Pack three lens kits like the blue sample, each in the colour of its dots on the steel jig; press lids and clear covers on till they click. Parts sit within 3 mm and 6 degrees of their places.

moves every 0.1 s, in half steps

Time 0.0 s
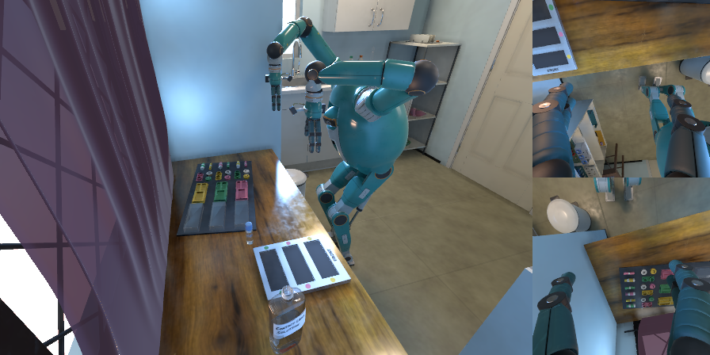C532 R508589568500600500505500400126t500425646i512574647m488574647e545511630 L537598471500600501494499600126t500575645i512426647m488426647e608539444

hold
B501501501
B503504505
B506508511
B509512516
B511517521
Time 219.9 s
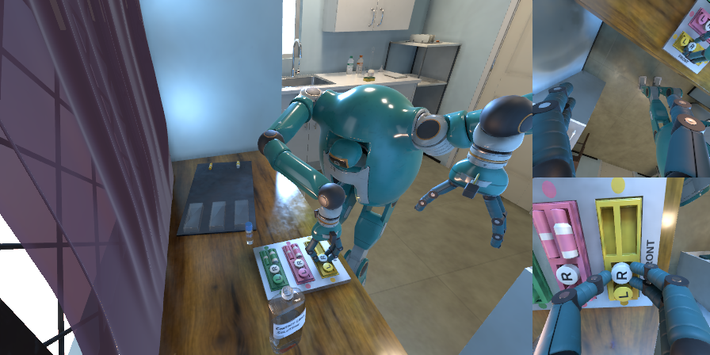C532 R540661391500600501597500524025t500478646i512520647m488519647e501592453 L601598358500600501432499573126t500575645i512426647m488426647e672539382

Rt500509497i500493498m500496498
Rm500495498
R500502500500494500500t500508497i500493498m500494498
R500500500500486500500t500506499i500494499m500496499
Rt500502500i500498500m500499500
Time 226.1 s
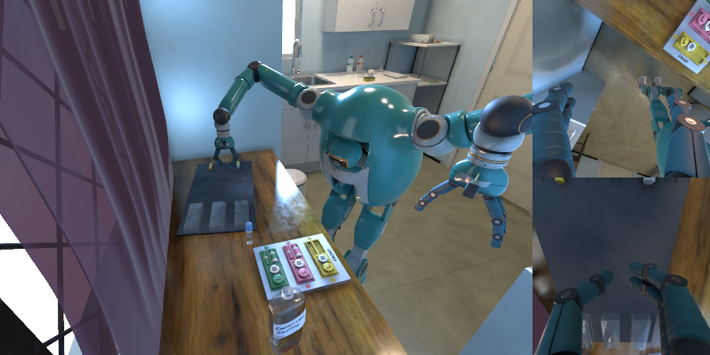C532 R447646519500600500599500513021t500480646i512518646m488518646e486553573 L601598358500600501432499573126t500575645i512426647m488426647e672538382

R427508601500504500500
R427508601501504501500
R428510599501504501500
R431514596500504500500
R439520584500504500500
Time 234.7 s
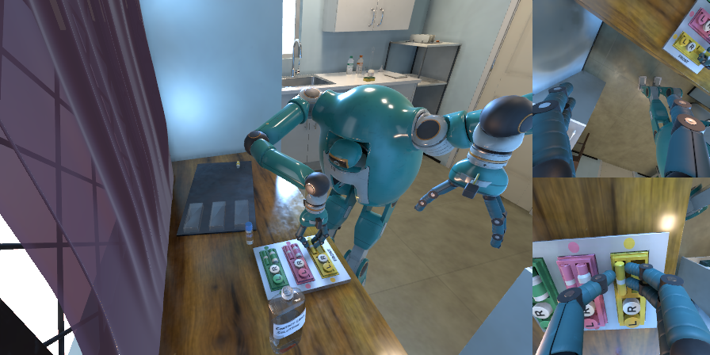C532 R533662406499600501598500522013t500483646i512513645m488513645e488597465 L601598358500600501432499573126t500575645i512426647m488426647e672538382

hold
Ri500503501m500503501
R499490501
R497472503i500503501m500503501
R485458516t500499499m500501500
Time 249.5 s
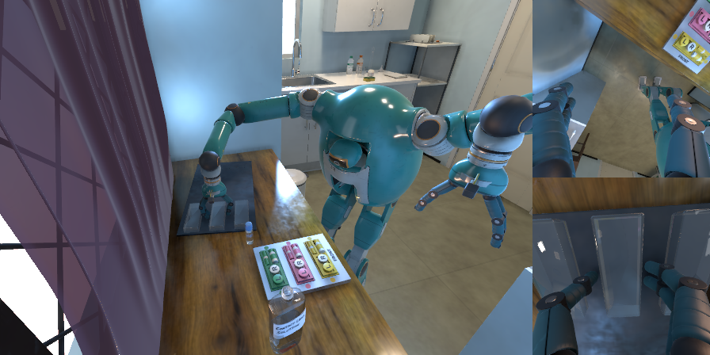C532 R446664450500600501400500494065t500458646i512540647m488540646e463588520 L601598358500600501432499573126t500575645i512426647m488426647e672538382

Rt500504500i500496500m500496500
R500500500t500505500i500495500m500495500
Rt500505500i500495500m500495500
Rt500505500i500495500m500495500
Rt500505500i500495500m500495500
Rt500501500i500495500m500500501
Rt500507498i500495499m500495499
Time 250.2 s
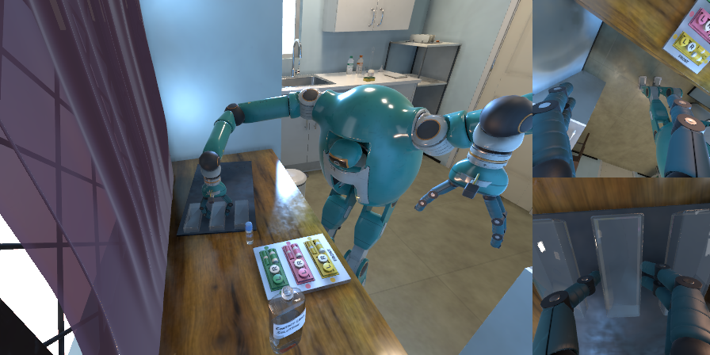C532 R446664450500600501400500494053t500464646i512534647m488535647e463588520 L601598358500600501432499573126t500575645i512426647m488426647e672538382

Rt500521494i500485496m500484496
Rt500534488i500475493m500474493
Rt500536486i500473492m500472492
R500498500t500536486i500472492m500472492
R500490500
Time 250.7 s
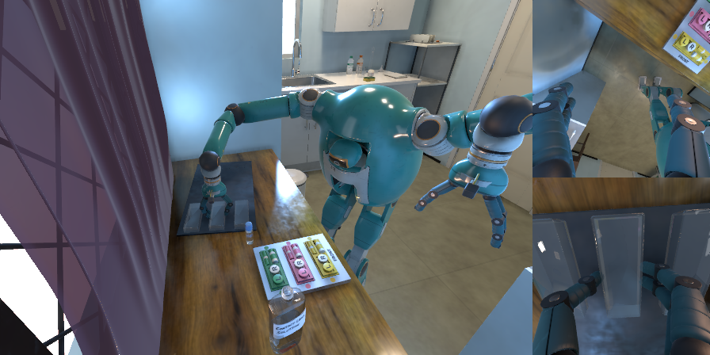C532 R446664450500600501400501494049t500467645i512533646m488533646e463588520 L601598358500600501432499573126t500575645i512426647m488426647e672538382

R500482500m500471492
R500486500
R500492500
hold
hold
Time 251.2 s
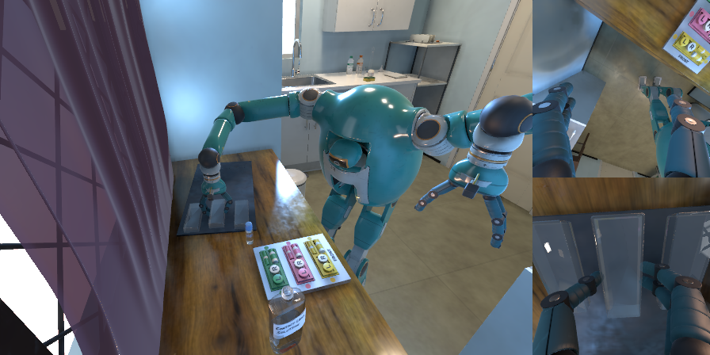C532 R446661450500600501400501494049t500467645i512533646m488533646e463586521 L601598358500600501432499573126t500575645i512426647m488426647e672538382

hold
R500476500
R503446497
R515418484500496500500
R529402467501494499500
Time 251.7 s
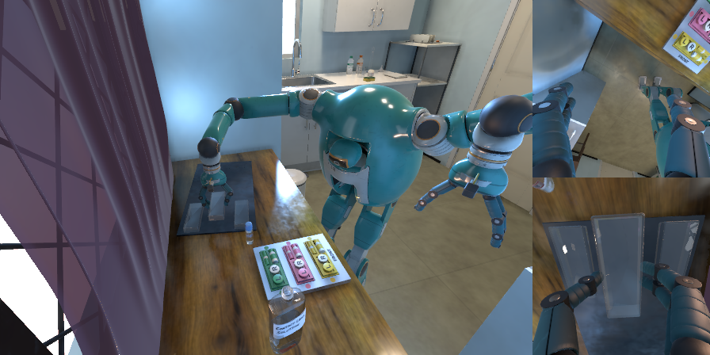C532 R449648447500600501400500492049t500467645i512533646m488533646e462582521 L601598358500600501432499573126t500575645i512426647m488426647e672538382

R543404445503494497500
R558420428501494496500
R567440415501494496500
R572456409503496497500
R576472405503496497500
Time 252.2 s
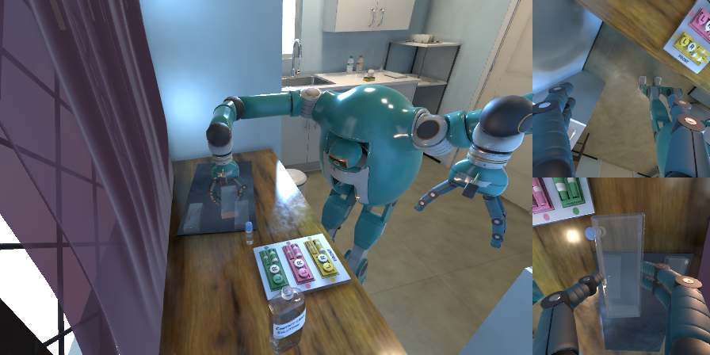C532 R466630426504600502401504487049t500467645i512533646m488533646e464576502 L601598358500600501432499573126t500575645i512426647m488426647e672538382

R578484403501494499500e532490400
R579498405501494499500
R578510403500494497500
R576526405500494497500
R574538408501494499500
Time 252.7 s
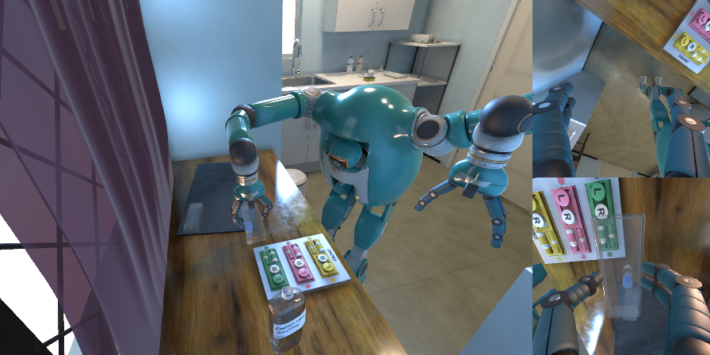C532 R487633399506600505402507481049t500467645i512533646m488533646e477576474 L601598358500600500432499573126t500575645i512426647m488426647e672538382

R569558417501494499500
R559576427500494497500
R542586446500496497500
R526584467499496499500
R510564485
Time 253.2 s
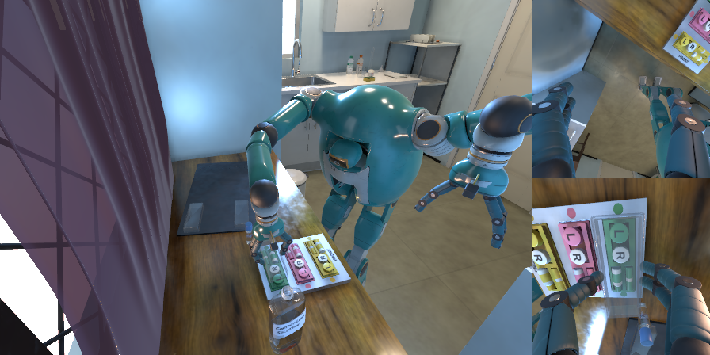C532 R500653385509599507403510477049t500467645i512533646m488533646e495586456 L601598357500600501432499573126t500575645i512426647m488426647e672538382

R501540496500498500500
R499520499
R501508499
R500502500
hold
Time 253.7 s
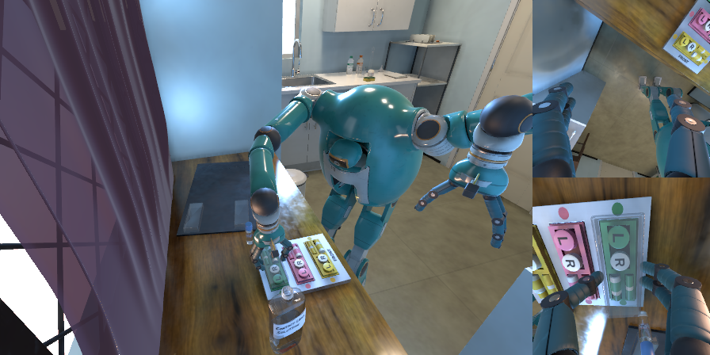C532 R500657384509599507403510477049t500467645i512533646m488533646e498589454 L601598358500600501432499573126t500575645i512426647m488426647e672538382

hold
hold
R500508500
R500516500
R502514504
R503504508499500501500
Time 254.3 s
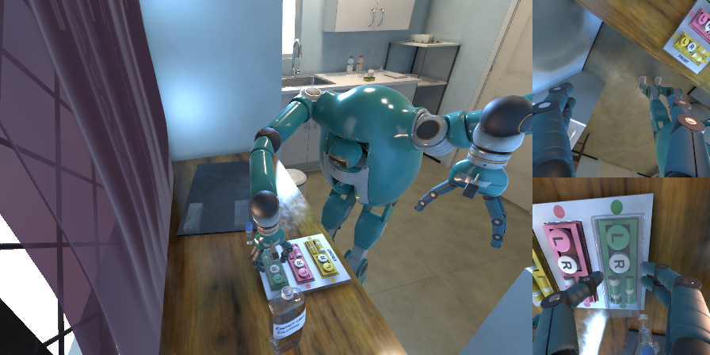C532 R500660385509599507403510477049t500467645i512533646m488533646e498591455 L601598358500600501432499573126t500575645i512426647m488426647e672538382

R506502508494500510500
R506504505488500516500
R503508503491500513500
R500508500
R500506500500500500500
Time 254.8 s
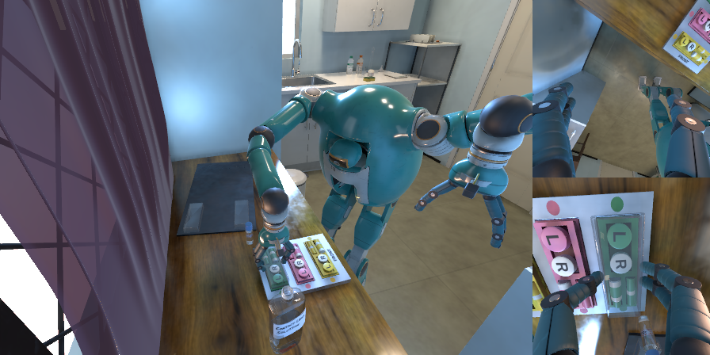C532 R501661385499600501403499476049t500467645i512533646m488533646e493591459 L601598358500600501432499573126t500575645i512426647m488426647e672538382

hold
R500500500
hold
R500502500
R500508500
R500518500
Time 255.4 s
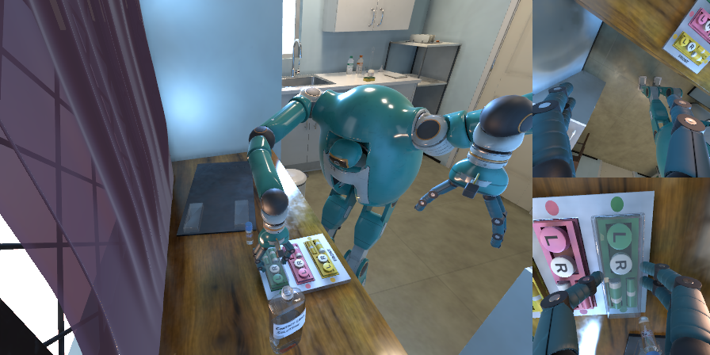C532 R501662385499600501403499476049t500467645i512533646m488533646e493591458 L601598358500600501432499573126t500575645i512426647m488426647e672538382

R500528500
R500538500t500534488i500471491m500471491
R499538501t500535487i500471492m500472492
R499534501
R499516501
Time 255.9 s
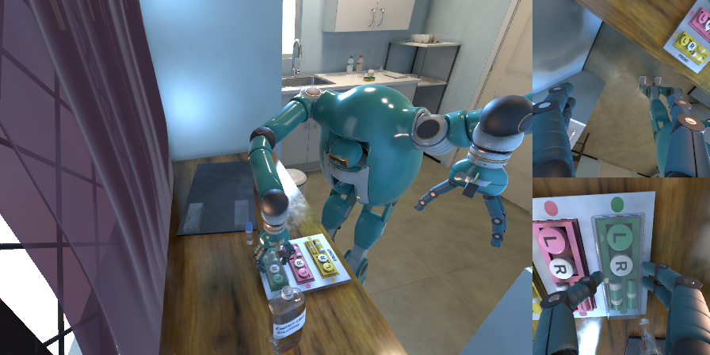C532 R501662385499600500403499476049t500467644i512533646m488533646e494591458 L601598358500600501432499573126t500575645i512426647m488426647e672538382

R499500501
R499496501
R499494501
hold
hold
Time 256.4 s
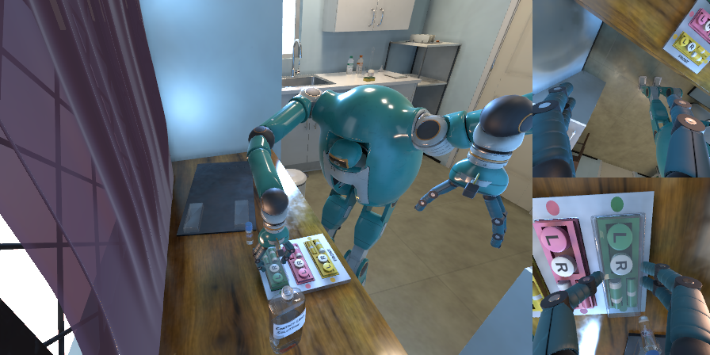C532 R501661385499600501403499476049t500467644i512534646m488534646e493591459 L601598358500600501432499573126t500575645i512426647m488426647e672538382

hold
hold
R500498500
R500496500
R500496500
hold
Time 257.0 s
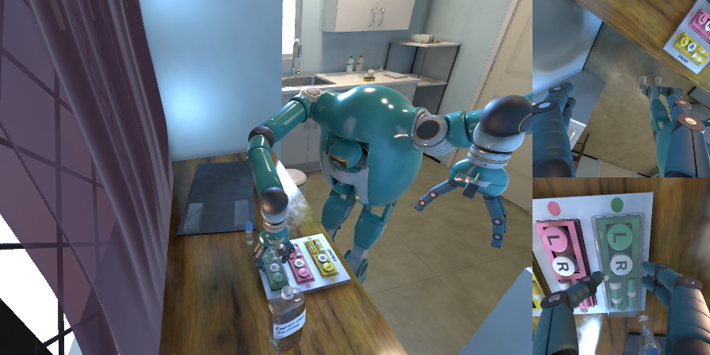C532 R501660385499600501403499476049t500467644i512534646m488534646e493590459 L601598358500600501432499573126t500575645i512426647m488426647e672538382

hold
R500504500
R500508500t500527492i500478495m500478495
R500508500t500509498i500492499m500492499
Rt500499500i500501500m500501500
Rt500498500i500502500m500502500
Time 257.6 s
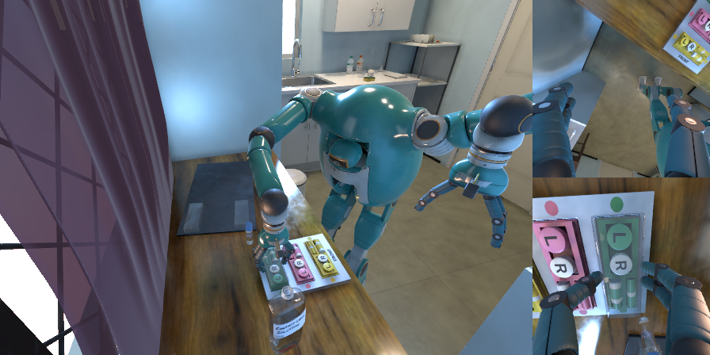C532 R501662385499600501403499476053t500465645i512535647m488535646e493591458 L601598358500600501432499573126t500575645i512426647m488426647e672538382

Rt500498500i500503500m500503500
Rt500498500i500503500m500503500
Rt500498500
Rm500501500
R500496500t500498500
R500474503
R498446506500502500500t500497501i500503500m500503500
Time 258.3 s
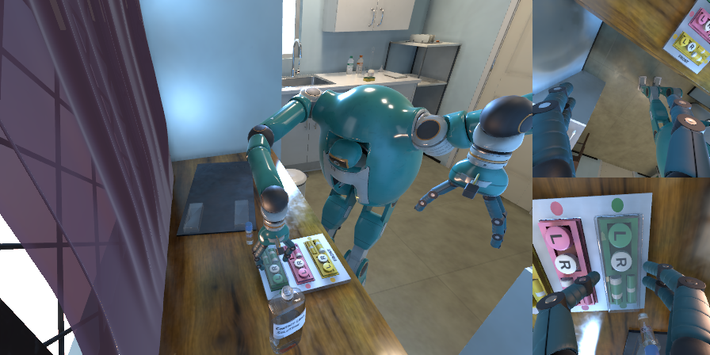C532 R501658386499600501403499477060t500461645i512538647m488538646e492590459 L601598358500600501432499573126t500575645i512426647m488426647e672538382

R486422525500504500500t500497501
R475408550500506500500i500502500
R461418577501508499500
R452436596501508499500
R444458608501508499500
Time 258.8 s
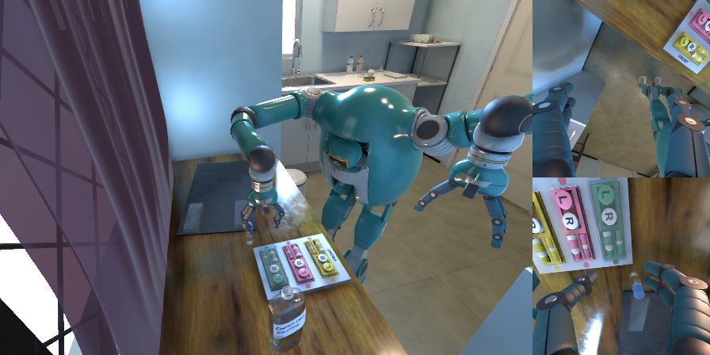C532 R491637404498600500402498482065t500459646i512540647m488540646e477578474 L601598358500600501432499573126t500575645i512426647m488426647e672538382

R442472614501508499500
R442488617503508497500
R442502617503508497500
R442520614501508499500
R446536607501508499500
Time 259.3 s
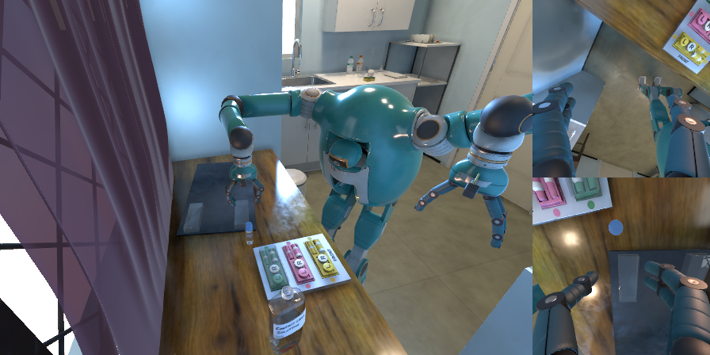C532 R475637435499600500400499490065t500459646i512540647m488540646e464576506 L601598358499600501432499573126t500575645i512426647m488426647e672538382

R456556586501506499500
R467568562501506499500
R482558532
R496538510
R500520500
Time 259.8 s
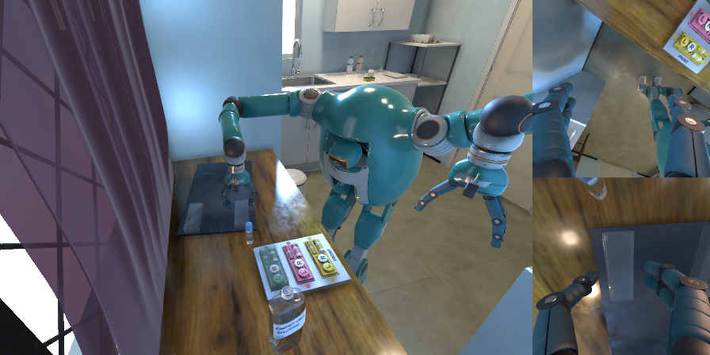C532 R469651447500600501400500494065t500459646i512540647m488540646e462581521 L601598358500600501432499573126t500575645i512426647m488426647e672538382

R500508500
R500502500
hold
hold
R501514514
R502528525
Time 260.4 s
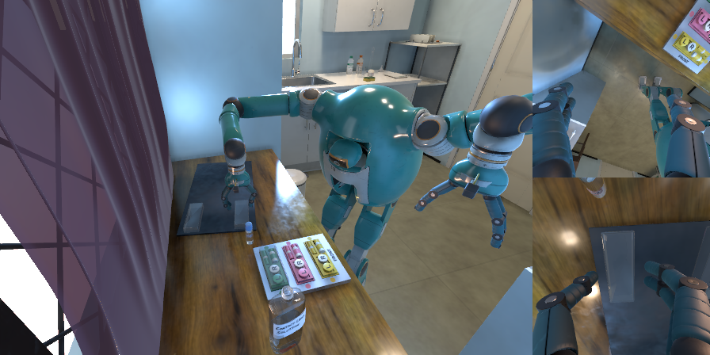C532 R469652448500600501400500494065t500459646i512540647m488540646e462582521 L601598357500600501432499573126t500575645i512426647m488426647e672538382

R502538525
R501542517
R501540508
R500534500
R500522500
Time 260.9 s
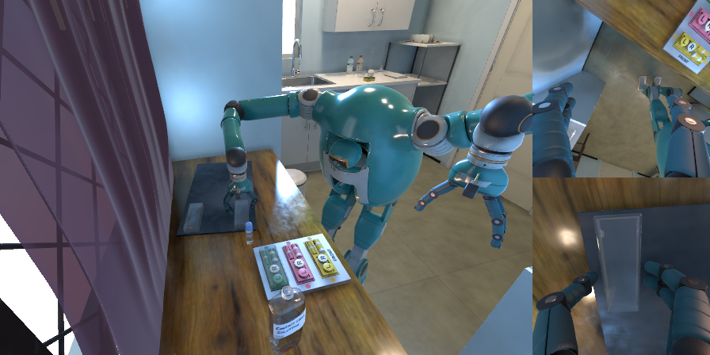C532 R470663452500600501400500494065t500459646i512540647m488540646e463586524 L601598358500600501432499573126t500575645i512426647m488426647e672538382

R500512500
hold
hold
Rt500504500i500496500m500496500
Rt500505500i500495500m500495500
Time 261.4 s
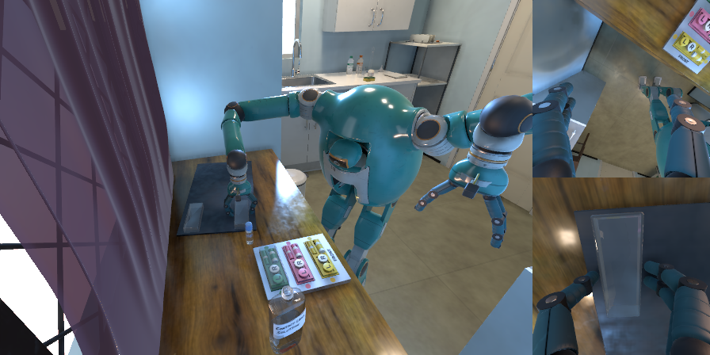C532 R470664452500600501400500494061t500460646i512539647m488539646e463587524 L601598358500600501432499573126t500575645i512426647m488426647e672538382

Rt500505500i500495500
Rt500505500i500495500m500495500
Rt500505500i500495500m500495500
Rt500501500i500499500m500495500
Rt500507498i500495499
Rt500521494i500485497m500486497
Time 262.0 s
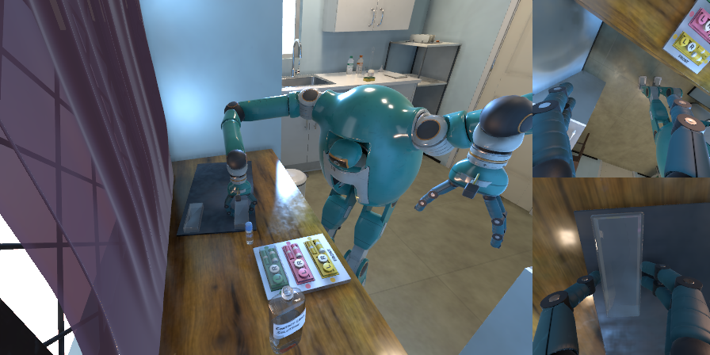C532 R469664452500600501400500494052t500465645i512534647m488534647e463587524 L601598358500600501432499573126t500575645i512426647m488426647e672538382

Rt500534488i500475493m500476493
Rt500535487i500472492m500472492
R500498500t500535486i500471491m500471491
R500490500
R500482500
R500486500
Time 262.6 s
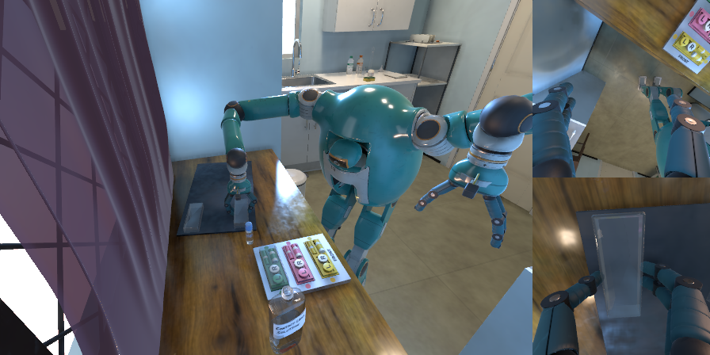C532 R469662452500600501400500494049t500467645i512534646m488534646e463586524 L601598358500600501432499573126t500575645i512426647m488426647e672538382

R500492500
hold
hold
hold
R503476500
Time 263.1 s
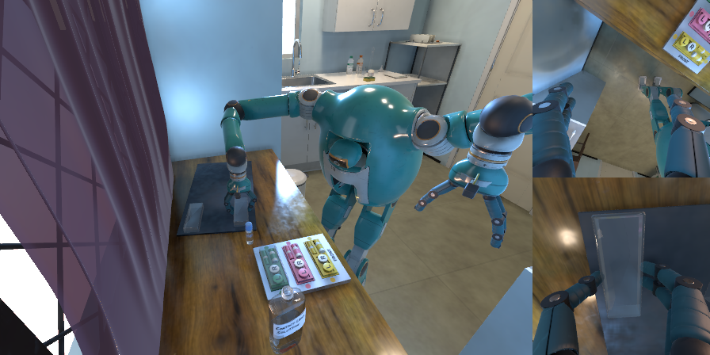C532 R470661452500600501400500494049t500467645i512534646m488534646e463585524 L601598358500600501432499573126t500575645i512426647m488426647e672538382

R510452498
R538436496501498499500
R570434493501496499500e499468483
R594442487501494499500
R608456481503494497500
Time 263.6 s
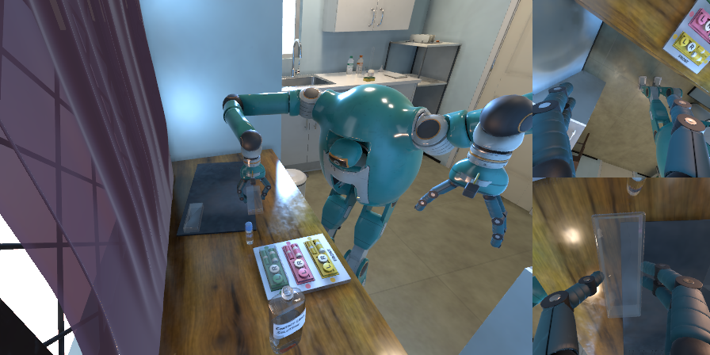C532 R486644449500600501400501490049t500467645i512534646m488534646e462578521 L601598358500600501432499573126t500575645i512426647m488426647e672538382

R614468470504494496500
R612474458503494497500
R604482440503494497500
R592488424501494496500e530504385
R572498406501494496500
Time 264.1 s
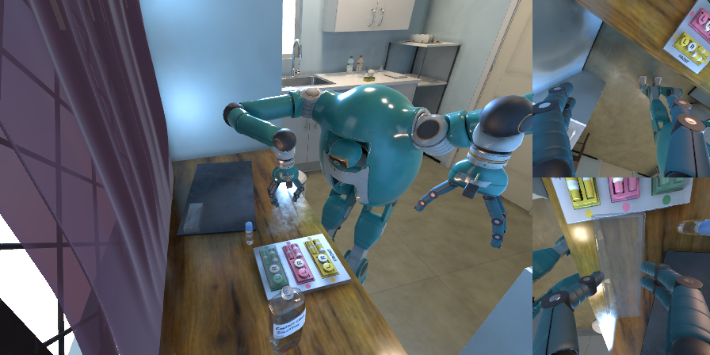C532 R515639433503600503401504485049t500467645i512534646m488534646e467580495 L601598358500600501432499573126t500575645i512426647m488426647e672538382

R554504393500494497500
R533512385500494497500
R515520380500494497500
R501530381500494497500
R492538386501494499500
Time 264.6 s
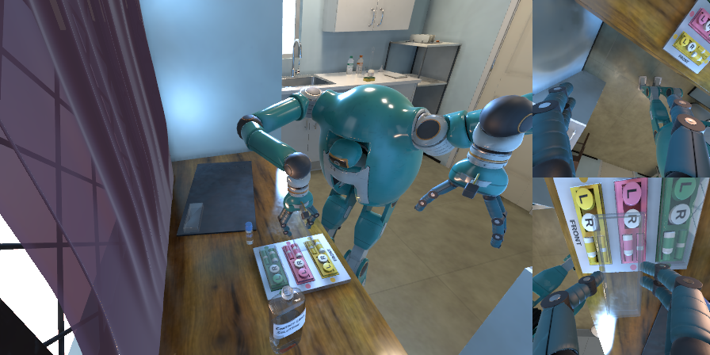C532 R521645402506600506402508479049t500467645i512534646m488534646e482583468 L601598358500600500432500573126t500575645i512426647m488426647e672538382

R486550405499494499500
R487558430499496499500
R491550462
R493534486497498500500
R494520498
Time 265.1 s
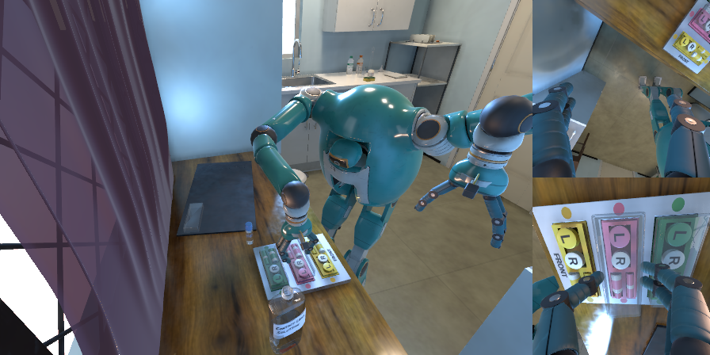C532 R519656389508599507403509476049t500467645i512534646m488534646e495589457 L601598358500600501432499573126t500575645i512426647m488426647e672538382

R497510500
hold
hold
hold
R497510500
R499518501
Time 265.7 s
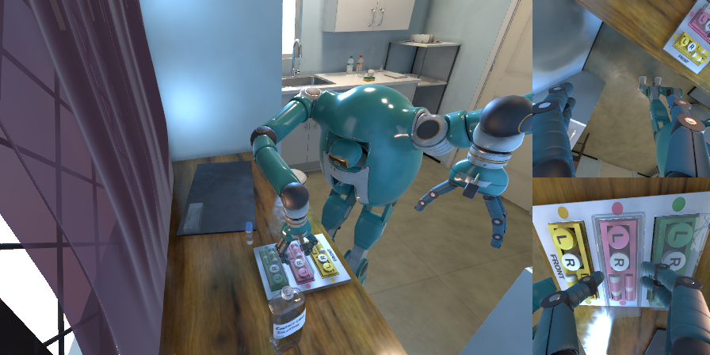C532 R519658389507600506403509476049t500467645i512534646m488534646e495590457 L601598358500600501432499573126t500575645i512426647m488426647e672538382

R503514505
R506504508499500501500
R506500508494500510500
R506502505490500518500
R503506503492500512500t500534487i500470491
